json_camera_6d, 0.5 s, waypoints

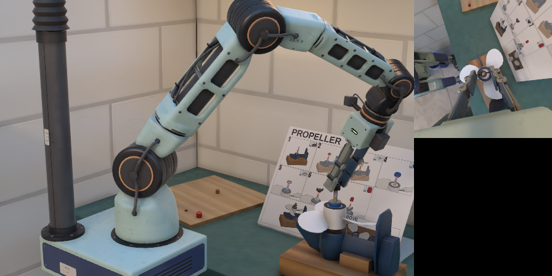R 304 96 1533, -31 78 55, 74 -17 65, 37. Base. Camera 744, 0 -96 -26
{"arm": {"position": [0.304, 0.096, 1.533], "rotation": [-0.597, -0.606, 0.525, 0.741, -0.166, 0.651], "gripper": 0.037}, "base": [0.000, 0.000, 0.000]}

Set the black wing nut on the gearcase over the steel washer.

{"arm": {"position": [0.304, 0.109, 1.536], "rotation": [-0.598, -0.606, 0.525, 0.741, -0.166, 0.651], "gripper": 0.032}, "base": [0.000, 0.000, 0.000]}
